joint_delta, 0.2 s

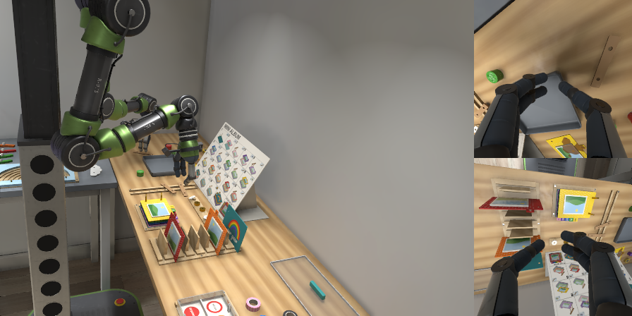R joints -16 -24 134 -28 -109 -91, 301 -173 1036, 1 25 -97, -15 96 24, 25, tips 0 -22 146, 12 20 147, -12 21 147. L joints 45 -8 93 -10 -58 -161, 315 476 869, -12 -16 -98, 47 86 -19, 17, tips 0 17 145, 12 -17 147, -12 -16 146. Torso joints 803. Base. Camera -90 -1306 1629, 42 82 -39, 91 -40 12

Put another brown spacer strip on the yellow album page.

R500500500500500500501t500500500i500500500m500500500 L557536446514606452501t500500500i500499500m500500500 B500500500
